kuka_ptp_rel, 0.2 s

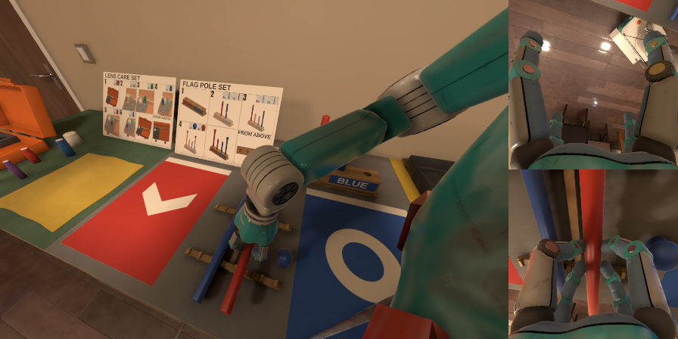R joints 28 44 -72 116 31 -76 -86, 289 -181 863, 14 7 -99, -95 28 -12, 25, tips 0 -19 122, 19 0 123, 0 19 122, -19 0 122. L joints 88 55 -62 89 -81 103 -35, 490 224 1272, 0 0 -100, 0 -100 0, 126, tips 0 73 123, 73 0 123, 0 -73 123, -73 0 123. Torso joints 628. Base. Head -42 39. Camera 140 -57 1234, 58 -52 -63, -67 -74 0

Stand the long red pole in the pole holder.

R: PTP_REL {A1 1.82, A2 5.92, A3 1.81, A4 5.39, A5 2.71, A6 -0.20, A7 -1.88}
R: GRIP(9.9)
